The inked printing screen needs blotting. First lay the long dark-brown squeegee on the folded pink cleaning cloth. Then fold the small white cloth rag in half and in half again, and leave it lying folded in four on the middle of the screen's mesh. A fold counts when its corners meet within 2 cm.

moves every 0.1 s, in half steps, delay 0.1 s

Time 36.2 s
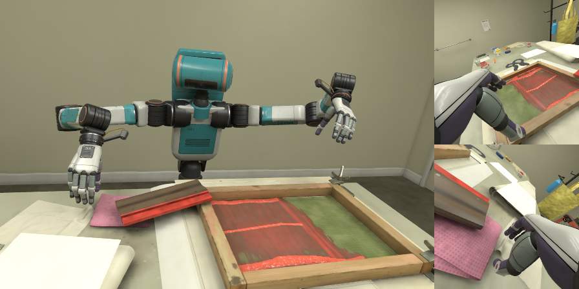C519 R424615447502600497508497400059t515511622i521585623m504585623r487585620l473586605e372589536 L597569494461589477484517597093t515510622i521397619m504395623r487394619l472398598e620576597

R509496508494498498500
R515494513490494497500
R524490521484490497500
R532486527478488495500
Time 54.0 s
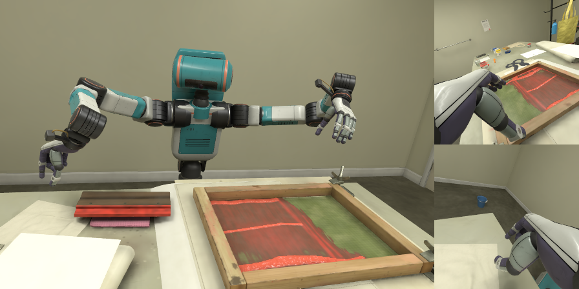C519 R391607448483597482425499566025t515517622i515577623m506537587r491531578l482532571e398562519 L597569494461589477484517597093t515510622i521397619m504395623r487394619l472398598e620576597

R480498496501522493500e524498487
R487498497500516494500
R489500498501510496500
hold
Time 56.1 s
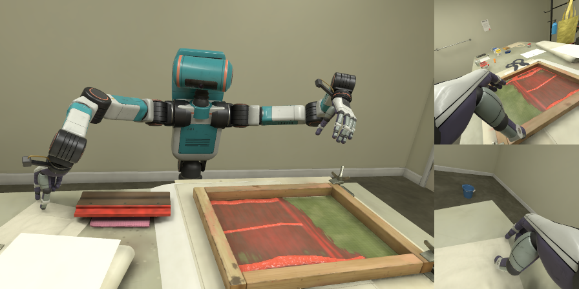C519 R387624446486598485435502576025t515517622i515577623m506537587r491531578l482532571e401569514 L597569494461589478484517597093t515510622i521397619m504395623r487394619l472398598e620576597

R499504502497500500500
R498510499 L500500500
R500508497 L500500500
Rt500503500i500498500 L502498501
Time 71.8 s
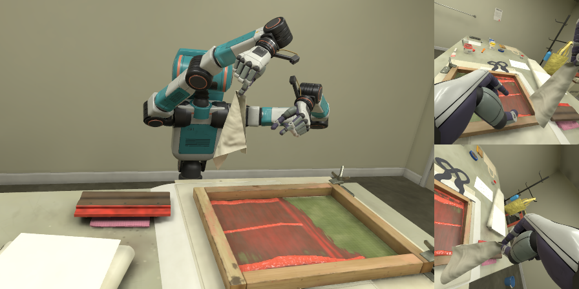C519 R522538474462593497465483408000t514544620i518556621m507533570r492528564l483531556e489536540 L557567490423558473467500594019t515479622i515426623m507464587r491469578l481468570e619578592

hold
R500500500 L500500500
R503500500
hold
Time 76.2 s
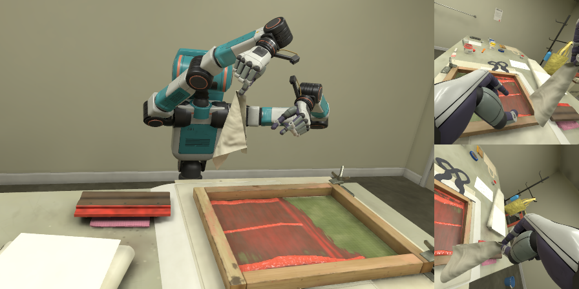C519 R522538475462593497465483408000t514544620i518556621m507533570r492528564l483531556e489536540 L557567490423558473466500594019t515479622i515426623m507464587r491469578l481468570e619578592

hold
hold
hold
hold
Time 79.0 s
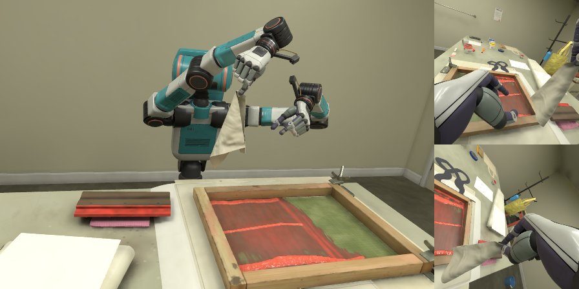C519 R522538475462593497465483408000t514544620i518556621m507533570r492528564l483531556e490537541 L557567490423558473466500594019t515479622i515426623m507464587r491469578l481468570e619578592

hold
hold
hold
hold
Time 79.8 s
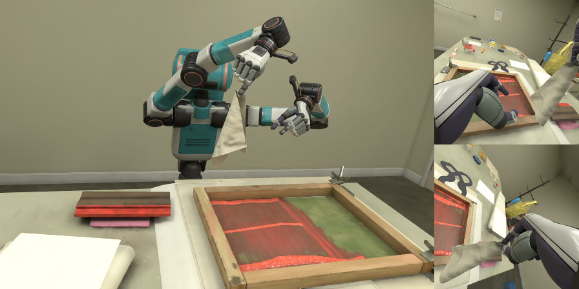C519 R522537475462592494472482406000t514544620i518556621m507533570r492528564l483531556e483533538 L557567490423558473467500594019t515479622i515426623m507464587r491469578l481468570e619578592

R500498503501478498500
R496498502500476500500
R497498503500472500500
R500498506498470499500
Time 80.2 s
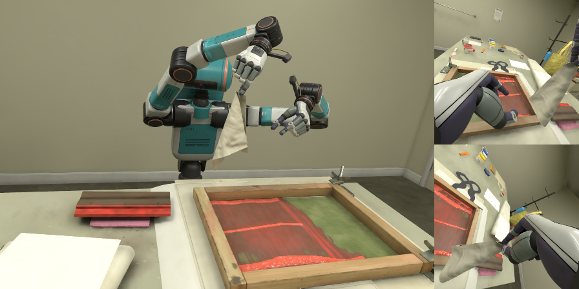C519 R523538475464592487490483402000t513544620i518556621m507533570r492528564l483531556e472529534 L557567490423558473466500594019t515479622i515426623m507464587r491469578l481468570e619578593

R500498503500468497500
R497498500501468498500 L498500499
R496498502500466500500 L500500500
R497498503500464500500
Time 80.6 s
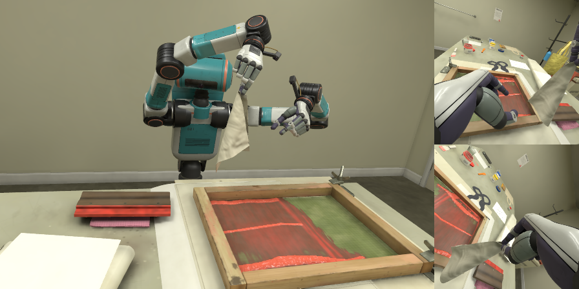C519 R522537475469592478515482403000t513544620i518556621m507533570r492528564l483531556e460528531 L557567490423558473467500594019t515479622i515426623m507464587r491469578l481468570e619578592

R496500502500464500500
R499500502500464500500
R500500503501462498500
R499498504501462498500
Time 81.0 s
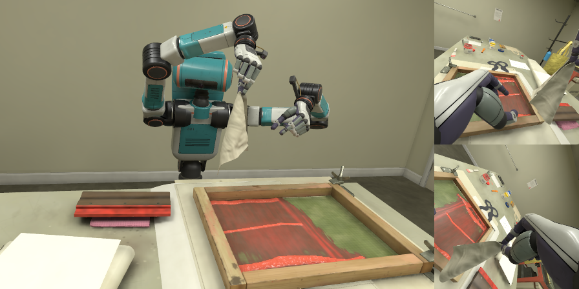C519 R522538475476593471541483411000t513544620i518556621m507533570r492528564l483531556e449530526 L557567490423558473467500594019t515479622i515426623m507464587r491469578l481468570e619578592

R497498503500464500500
R497498503500464500500
R499500502500464500500
R497498500501466498500
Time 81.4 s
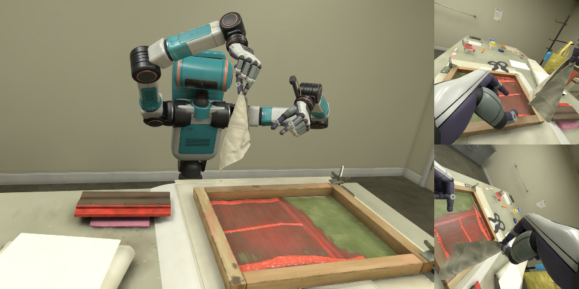C519 R522537475484592465564483425000t513544620i518556621m507533570r492528564l483531556e441533523 L557567490423558473466500594019t515479622i515426623m507464587r491469578l481468570e619578592

R497498500501468498500
R496498502498470499500
R497500503498472499500
R497500500500474500500 L500498500
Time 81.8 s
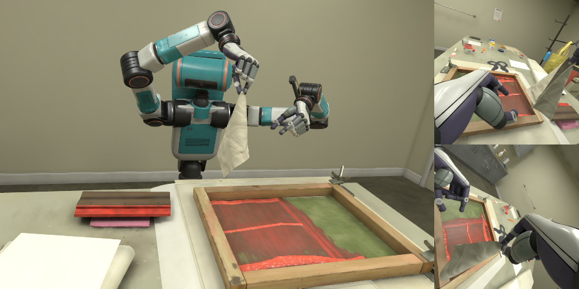C519 R522537475494592462579482442000t513544620i518556621m507533570r492528564l483531556e435538519 L557567490423558473467500594019t515479622i515426623m507464587r491469578l481468570e619578592

R500500500502476501500
R500498500500480500500 L502498501
R499498502501484498500
R499498502501488498500
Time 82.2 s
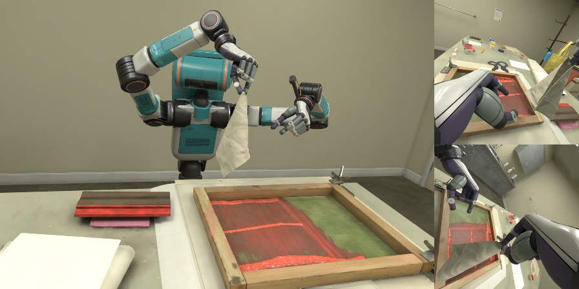C519 R522537475499593462588482455000t513544620i518555621m507533570r492528564l483531556e434541517 L557567490423558472466500594019t515479622i515426623m507464587r491469578l481468570e619578592

R499500502500494500500
hold
L497500500
hold
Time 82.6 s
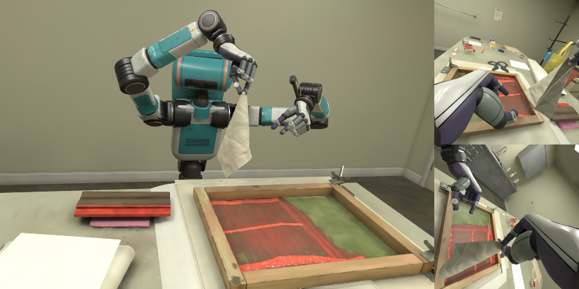C519 R522538475500593462589483458000t513544620i518555621m507533570r492528564l483531556e433541517 L557567490423558473466500594019t515479622i515426623m507464587r491469578l481468570e619578592

hold
hold
hold
hold
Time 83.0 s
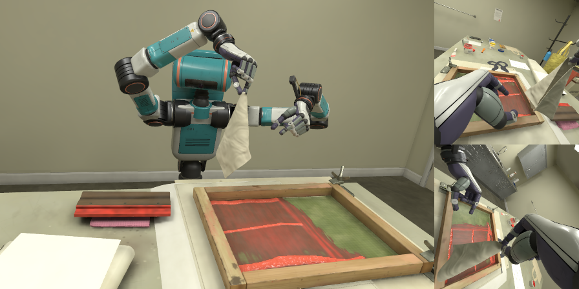C519 R522538475500593462589483458000t513544620i518555621m507533570r492528564l483531556e433541517 L557567490423558473466500594019t515479622i515426623m507464587r491469578l481468570e619578592

hold
hold
hold
R500498500 L500500500
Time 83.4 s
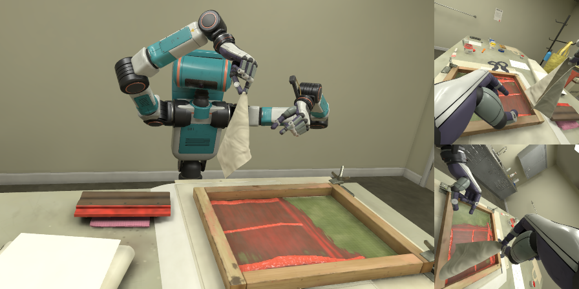C519 R522537475500593462589482458000t513544620i518555621m507533570r492528564l483531556e433541517 L557567490423558472466500594019t515479622i515426623m507464587r491469578l481468570e619578593

R498498499 L498498499
R497498500
hold
hold
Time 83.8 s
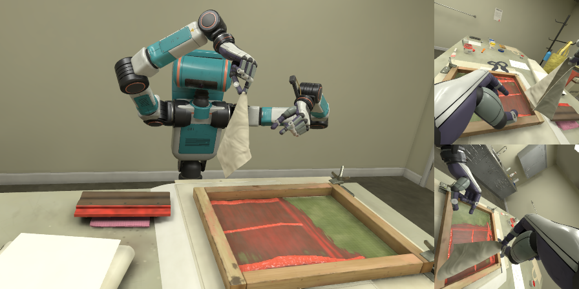C519 R522537475500593462589482457000t513544620i518555621m507533570r492528564l483531556e433541517 L557567490423558473467500594019t515479622i515426623m507464587r491469578l481468570e619578592

hold
hold
L500500503
hold
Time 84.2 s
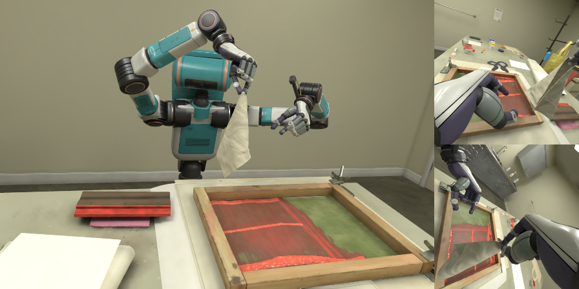C519 R522537475500593462589482457000t513544620i518555621m507533570r492528564l483531556e433541517 L557567490423558473467500594019t515479622i515426623m507464587r491469578l481468570e619578592

hold
hold
hold
hold
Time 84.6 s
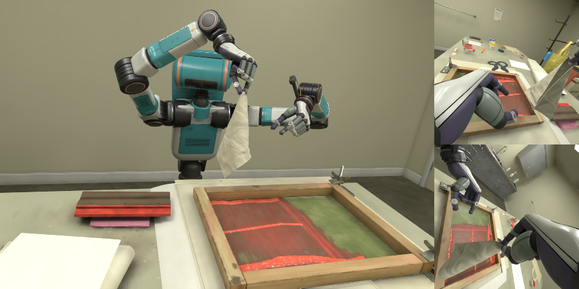C519 R522537475500593462589482457000t513544620i518555621m507533570r492528564l483531556e433541517 L557567490423558473466500594019t515479622i515426623m507464587r491469578l481468570e619578592

Lt500499500i500502500
R499500502497500497500 L490502499499502502500t500498500i500504500
R499498504495500496500 L480502499499504502500t500493499i500509499m500501498r500500498l501500499
R499498502495500493500 L474504496500504500500t500498500i500501500m499500500r500500499l501500500
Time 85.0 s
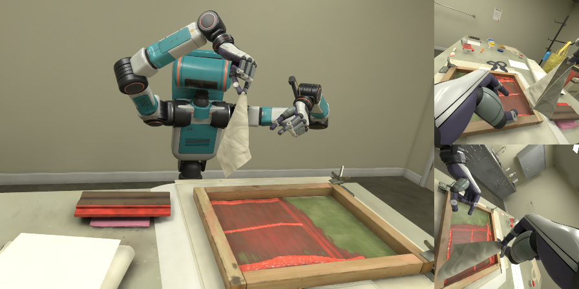C519 R522537475502592461588480458000t513544620i518555621m507533570r492528564l483531556e432542517 L554568490422557474468500595014t515476622i515431623m507464587r491469578l482468570e619579591

R500500500494500492500 L474506496
R499500502491502489500 L474506496500504500500
R500500503489502488500 L474504496
R499500502489502488500 L476504498500504500500e498492493
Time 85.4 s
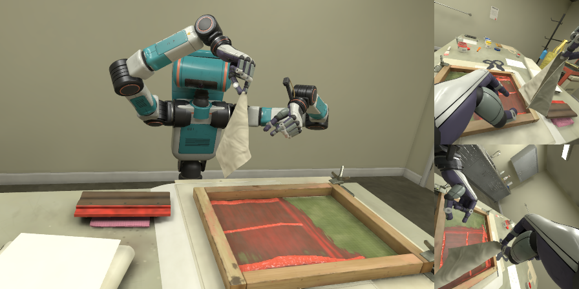C519 R522537475508589455586471458000t513544620i518555621m507533570r492528564l483531556e428544516 L549569489422557476470500596014t515476622i515429623m506464587r492469578l482468570e618578588

R497500503490502487500 L479504497
R496500502490502487500 L487500500
R496500502489502488500 L494502500
R497500503489502488500
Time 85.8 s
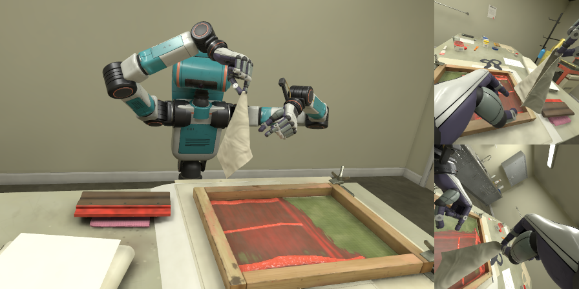C519 R522538475516584448582460460000t513544620i518555621m507533570r492528564l483531556e423547515 L546570488421557477472500596014t515476622i515429623m506464587r492469578l482468570e618577587

R497500503489500488500
R497500500491500489500
R499500502492502491500
R500500503494502492500 L500498500
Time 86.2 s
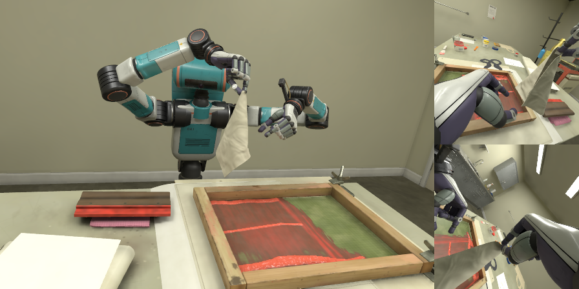C519 R522538475522578442578450462000t513544621i518555621m507533570r492528564l483531556e419549515 L546570488421557477472500596014t515476622i515429623m506464587r492469578l482468570e618577587

R499500504495500493500
hold
R500500500 L500500500
R498498499 L498500499
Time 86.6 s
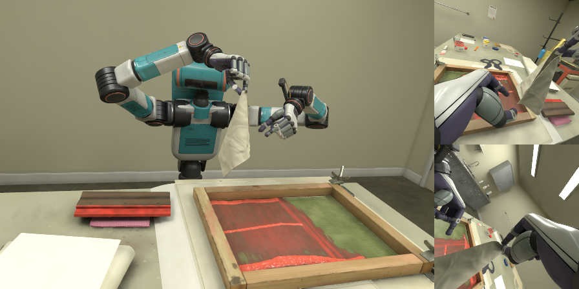C519 R522538475524576440577447464000t513544621i518555621m507533570r492528564l483531556e418550515 L546570489421557477472500596014t515476622i515429623m506464587r492469578l482468570e618577587

hold
hold
hold
hold
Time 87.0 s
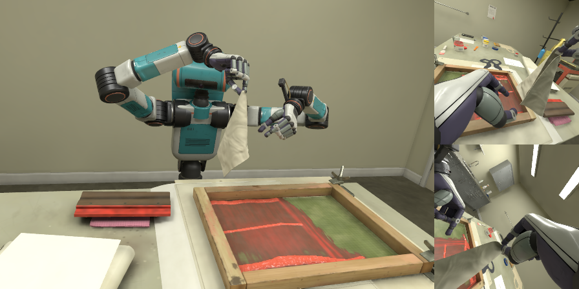C519 R522538475524576440577447463000t513544621i518555621m507533570r492528564l483531556e418550515 L546570488421557477472500596014t515476622i515429623m506464587r492469578l482468570e618577587

hold
hold
hold
hold
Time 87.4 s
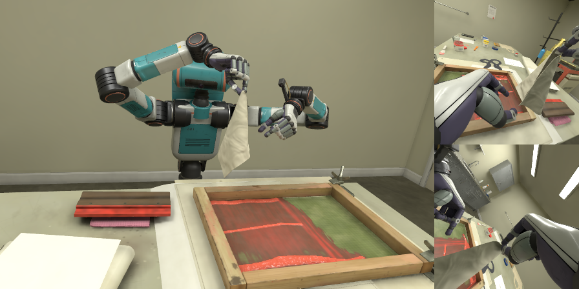C519 R522538475524576440577447463000t513544621i518555621m507533570r492528564l483531556e418550515 L546570488421557477472500596014t515476622i515429623m506464587r492469578l482468570e618577587

hold
hold
hold
hold
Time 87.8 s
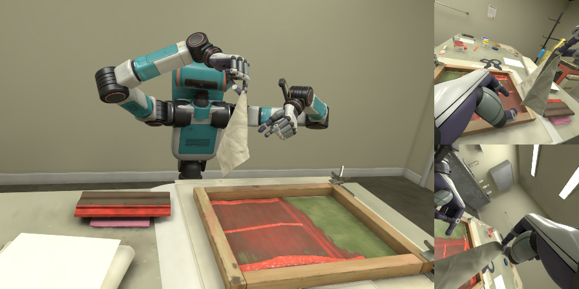C519 R522538475524576440577447463000t513544621i518555621m507533570r492528564l483531556e418550515 L546570488421557477472500596014t515476622i515429623m506464587r492469578l482468570e617577587

R500498506
hold
Re499494504
hold
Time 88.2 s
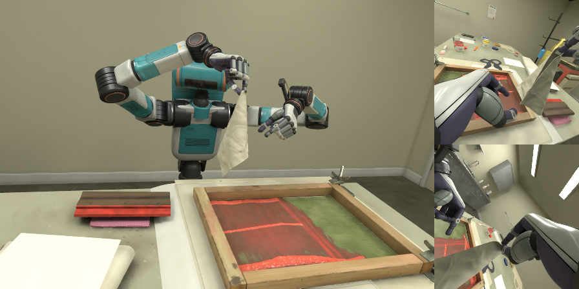C519 R522538475524576440577447463000t513544621i518555621m507533570r492528564l483531556e417550515 L546570488421557477472500596014t515476622i515429623m506464587r492469578l482468570e618577587

hold
hold
hold
hold
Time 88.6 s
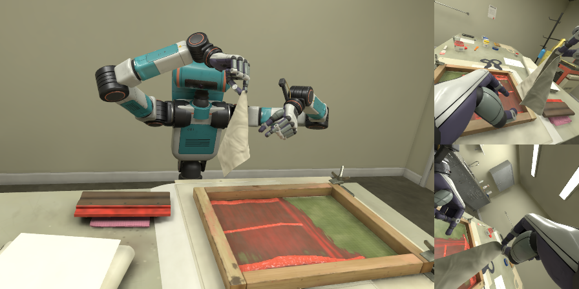C519 R522538475524576440577447464000t513544621i518555621m507533570r492528564l483531556e417549515 L546570488421557477471500596014t515476622i515429623m506464587r492469578l482468570e618578587

L497498500500502500500
L496500499t500499500i500502500
L487506494500504503500t500498500i500505500
L475512489499508504500t501493499i501509499m501501498r500500498l501500499
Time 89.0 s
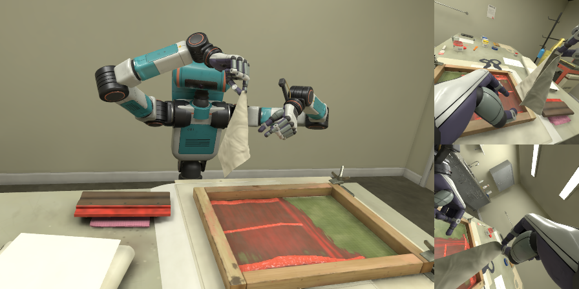C519 R522538475524576440577447463000t513544621i518555621m507533570r492528564l483531556e417549515 L545570488421557478473500596012t515475622i515431623m506464587r492469578l482468570e617578586

L465518483498514506500t500498500i499500500m501500500r499500500l500499501
L457520479498516506500
L460520482499512504500i499496500r500500501
L467516490500506503500
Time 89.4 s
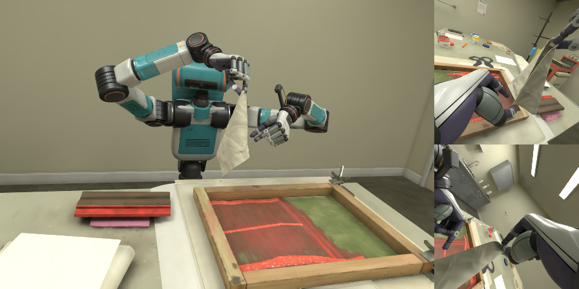C519 R522538475524576440577447463000t513544621i518555621m507533570r492528564l483531556e417550515 L537575484417553486483500599010t515473622i515432623m507464587r491469578l481468571e615581579

R500498503 L471514497l501500500
L474516496
L474516494
L475512495
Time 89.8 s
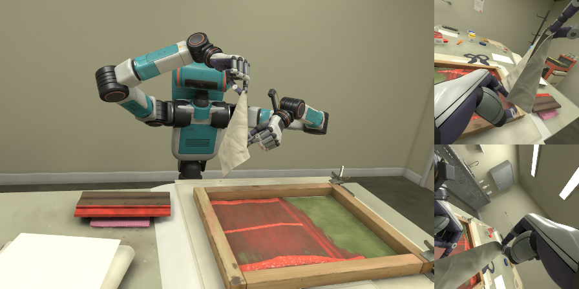C519 R522538475524576440577447463000t513544621i518555621m507533570r492528564l483531556e418550515 L531578483416553486484500599010t515473622i515432623m507464587r491469578l482468570e614581576

R499498502 L484508500
Le500492503
hold
Lt500498500i500498500
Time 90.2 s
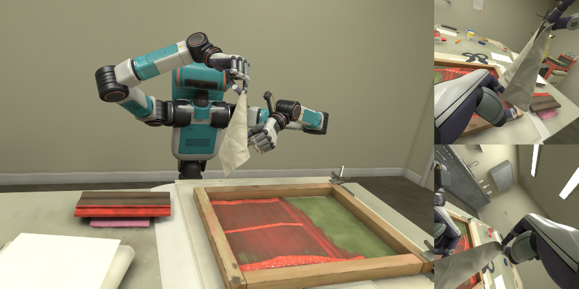C519 R522537475524576440577447463000t513544621i518555621m507533570r492528564l483531556e417549515 L529579482416553486484500599010t515473622i515432623m507464587r491469578l482468570e614580575

L502500501t500495500i500501500
hold
Lt499495500
Lt499496500i500502500
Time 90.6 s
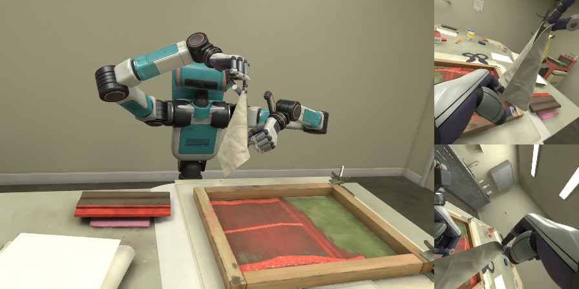C519 R522538475524576440577447463000t513544621i518555621m507533570r492528564l483531556e417549515 L529579482416553486484500599005t515468622i515433623m507464587r491469578l482468570e614580576

Lt500496500
Lt500496500i500502500
Lt500496500i500502500
Lt500496500i500503500
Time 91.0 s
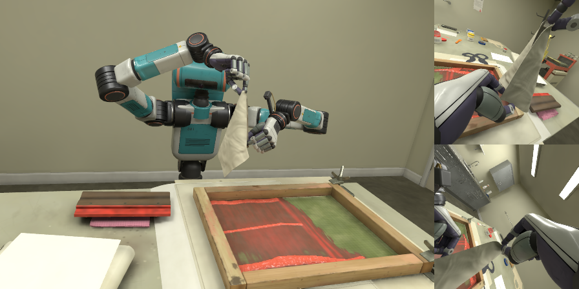C519 R522538475524576440577447463000t513544621i518555621m507533570r492528564l483531556e417549515 L529579482416553486484500599000t515463622i515435623m507464587r491469578l482468570e614580575

Lt500496500i501504499
Lt500496500i501505499
L500498500t500496500i500502500
Lt500495500i499497501
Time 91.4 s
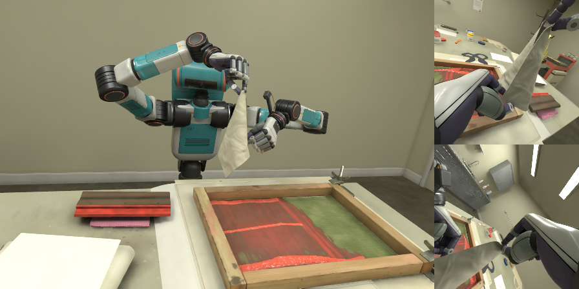C519 R522538475524576440577447463000t513544621i518555621m507533570r492528564l483531556e417549515 L529579482416553486484500599000t515461623i516439622m507463587r491469578l482468570e613580575

L502498501t500495499i500497500
Li500501500
Li500501500
Li500499500
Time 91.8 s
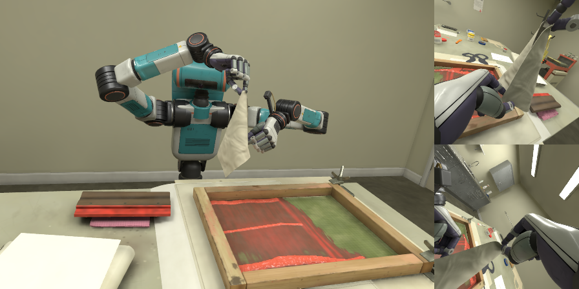C519 R522538475524576440577447464000t513544621i518555621m507533570r492528564l483531556e418549515 L529579482416553486484500599000t516460623i516438622m507463587r491469578l482468570e614580576

L499500502i500501500
L497500500i500504499
hold
Li500503499
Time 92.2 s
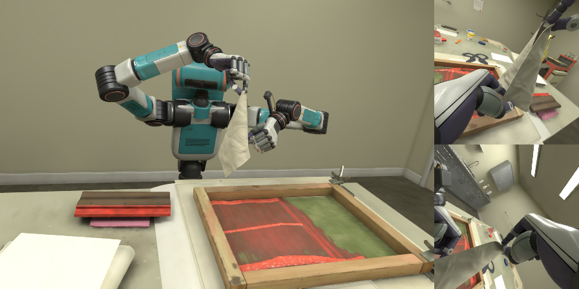C519 R522538475524576440577447464000t513544621i518555621m507533570r492528564l483531556e417549515 L529579482416553486484500599000t516459623i516441622m507463587r491469578l482468570e614580575

Lt499499499i499496501
Li499495501
hold
Li500501500
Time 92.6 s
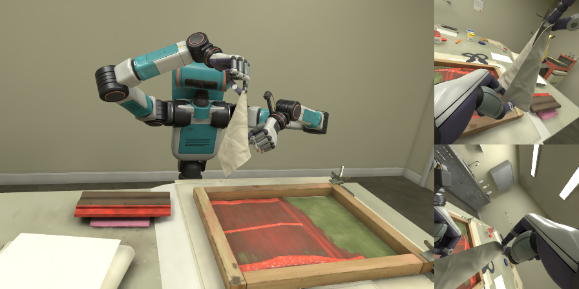C519 R522538475524576440577447463000t513544621i518555621m507533570r492528564l483531556e417549515 L529579482416553486484500599000t515460623i516437622m507463587r491469578l482468570e614580575

L500498503t500499499i501504499
Li501505499
hold
L498500499t499500500i499496501
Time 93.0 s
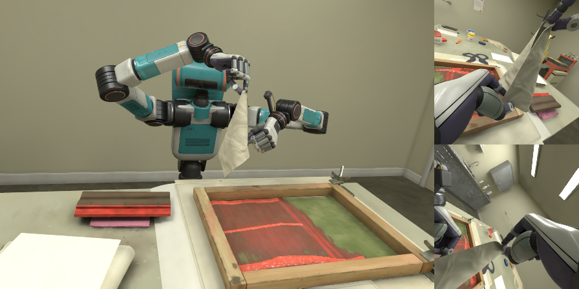C519 R522538476524576440577447464000t513544621i518555621m507533570r492528564l483531556e418549515 L529579483416553486483500599000t515461622i517441621m507463587r491469578l482468570e614580576

hold
Li499497501
Li501503500
Li501504499
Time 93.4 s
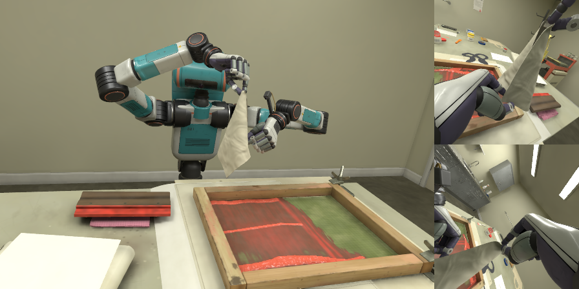C519 R522538475524576440577447463000t513544621i518555621m507533570r492528564l483531556e417549515 L529579482416553486484500599000t515461622i516438622m507463587r491469578l482468570e614580575

L499498502i501505499
L500498503
Li499496501
Li499497501
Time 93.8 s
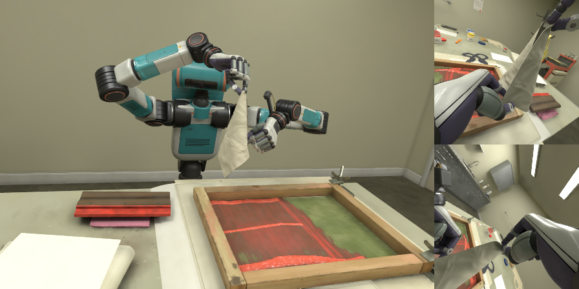C519 R522538475524576440577447463000t513544621i518555621m507533570r492528564l483531556e417549515 L529579483416553486484500599000t515462622i517442622m507463587r491469578l482468570e614580576

L500500500i500501500
hold
Li501504499
Li501504499
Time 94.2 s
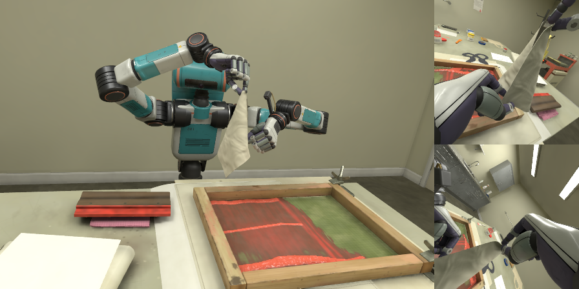C519 R522538475524576440577447463000t513544621i518555621m507533570r492528564l483531556e417549515 L529580482416553486484500599000t515462622i517443621m507463587r491469578l482468570e614580575

hold
Li500501500
hold
L502498501i500501500
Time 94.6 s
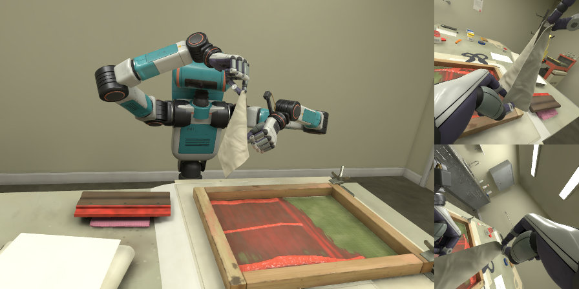C519 R522538475524576440577447463000t513544621i518555621m507533570r492528564l483531556e417549515 L529580482416553486484500599000t515462622i517445621m507463587r491469578l482468570e613580575

Li500503499
Li500504499
hold
hold
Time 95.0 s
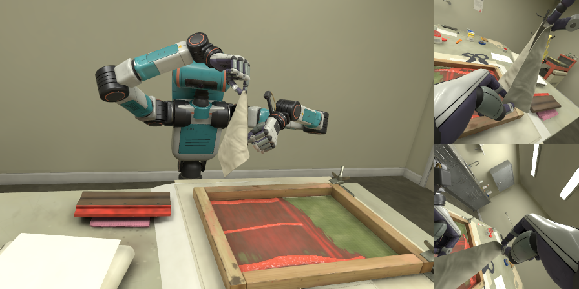C519 R522538475524576440577447464000t513544621i518555621m507533570r492528564l483531556e418549515 L529579482416553486484500599000t515462623i517447620m507463587r491469578l482468570e614580576

Li501504499
Lt502485494i502513495m500501498r500501498l501500499
L497500500t504469484i505527486m500502496r500501496l501501496
Lt507457471i509538473m500502496l502501496
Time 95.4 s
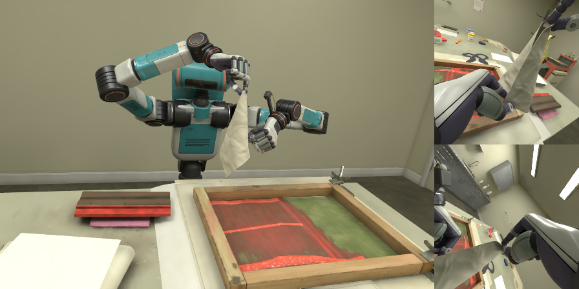C519 R522538475524576440577447464000t513544621i518555621m507533570r492528564l483531556e417549515 L529579482416553486484500599000t515461622i518450619m507464586r492469577l482468569e614580575

Lm500502496r500501496l502501496
Lt508457471m500502496r500501496l502500496
Lm500502496r500501496l501501496
R499498502 Lt509456471i508535473m500502496r500501496l501501496
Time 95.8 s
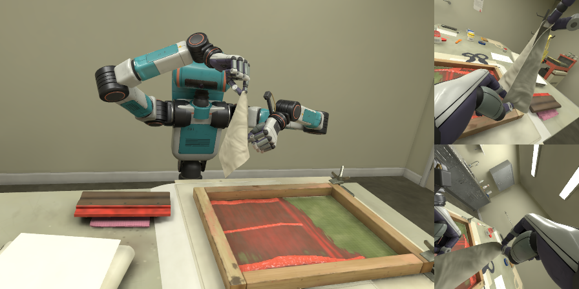C519 R522538475524576440577447464000t513544621i518555621m507533570r492528564l483531556e418549515 L529580482416553486484500599000t513460622i518453618m506464583r492470573l484469563e614580576

Lm500502496r500501496l500501496
R500500500 L500500500m500501496r500501496
R497500500 L498498499r500501496l500500498
Lm501501496r500501496l501499498
